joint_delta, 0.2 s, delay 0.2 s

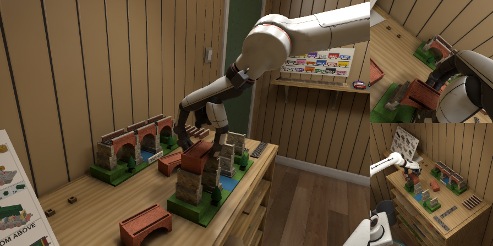R joints -39 -12 115 -34 50 17, 476 291 168, 3 -5 -100, 94 34 1, 51, tips 22 30 176, 33 102 178, 9 102 178, -14 61 79, -31 60 72. Torso joints 423. Base. Camera 72 667 417, 74 -59 -32, -62 -79 2

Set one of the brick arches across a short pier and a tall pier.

R516498507539481482485t500512498i499493499m500494499r500500500l501499500 B500500500
